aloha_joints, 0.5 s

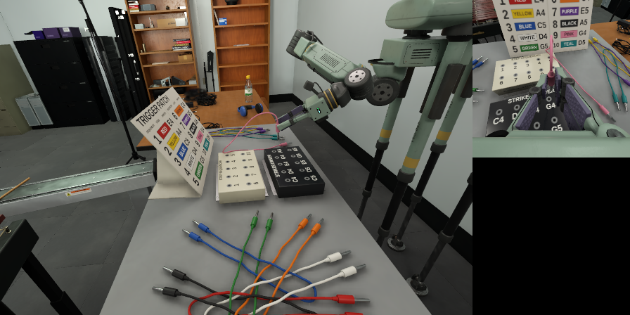R joints 11 118 -86 136 -116 106 121, 595 287 171, 86 1 -52, 2 -100 2, 13. Torso joints 600. Base. Camera 579 1001 447, 22 -84 -49, -97 -22 -6
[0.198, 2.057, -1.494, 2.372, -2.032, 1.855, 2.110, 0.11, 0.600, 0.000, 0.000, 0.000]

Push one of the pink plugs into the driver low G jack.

[0.122, 2.020, -1.658, 2.407, -2.169, 1.870, 2.228, 0.00, 0.600, 0.000, 0.000, 0.000]
